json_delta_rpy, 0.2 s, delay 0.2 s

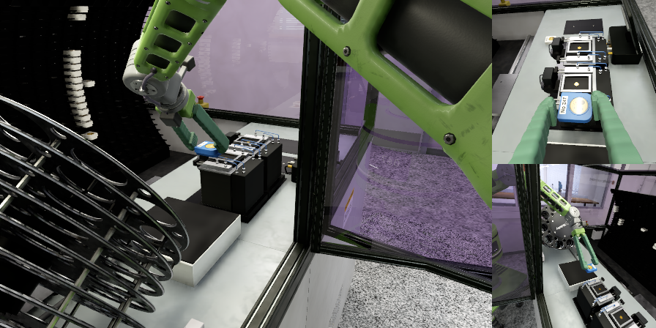R 951 44 236, 60 -42 -68, -58 -82 0, 61. Camera 101 229 547, 87 -30 -40, -33 -95 -1

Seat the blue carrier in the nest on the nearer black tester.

{"arm": {"position": {"x": 25.5, "y": -20.2, "z": -1.6}, "rotation": {"roll": 0.5, "pitch": 0.1, "yaw": 0.4}, "grip": 0.37}}
